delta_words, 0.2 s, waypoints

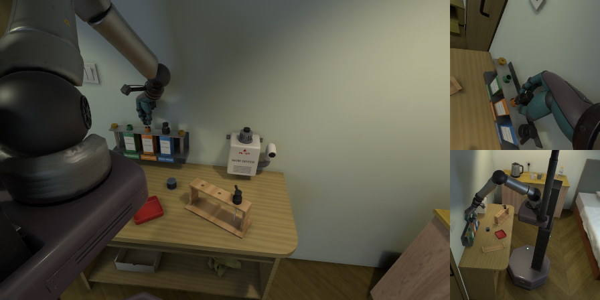R -280 438 839, 0 100 3, -64 -3 77, 22, tips 14 27 124, 24 64 125, 6 65 125, -10 43 56, -22 42 51. Base. Camera 676, 4 55 83, 100 -8 0

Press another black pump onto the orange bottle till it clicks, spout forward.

R right 1 down 12 near 1 tipaway 0 close 15t502526490i498487496m500487495r500500500l500500500 B500500500
